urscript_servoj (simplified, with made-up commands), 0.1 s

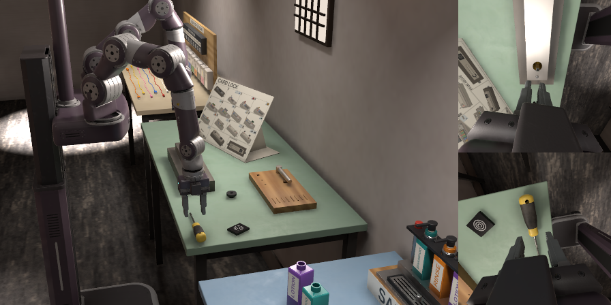R joints 41 35 49 86 1 9 48, 315 -409 73, 1 0 -100, -100 0 -1, 46. L joints 0 51 -10 130 0 9 -99, 391 187 159, 0 0 -100, -99 17 1, 16. Torso joints 845. Base. Camera 19 -2016 938, 23 90 -38, 97 -25 0
right: servoj([0.7154, 0.6192, 0.8543, 1.5005, 0.0236, 0.1582, 0.8356])
right: rq_move(130)
left: servoj([-0.0050, 0.8930, -0.1795, 2.2726, -0.0053, 0.1588, -1.7333])
left: rq_move(212)
set_torso([0.845])
set_base([0.000, 0.000, 0.0000])

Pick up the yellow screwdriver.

left: servoj([-0.0041, 0.8931, -0.1794, 2.2724, -0.0056, 0.1591, -1.7336])
set_base([0.000, 0.000, 0.0001])
